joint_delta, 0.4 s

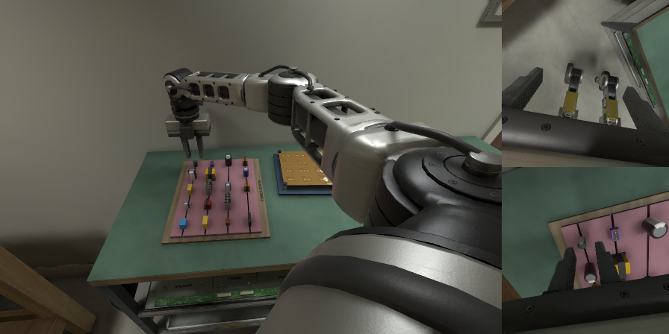R joints 84 42 -88 54 -92 85 -121, 567 -367 885, -1 0 -100, -73 -68 0, 27. L joints 105 37 -91 111 -76 93 -106, 388 113 1022, 0 0 -100, 0 -100 0, 110. Torso joints 392. Base. Head -50 40. Camera 95 -65 1275, 49 -59 -64, -77 -64 0

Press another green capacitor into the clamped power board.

R499491501489500496487500 B500500500
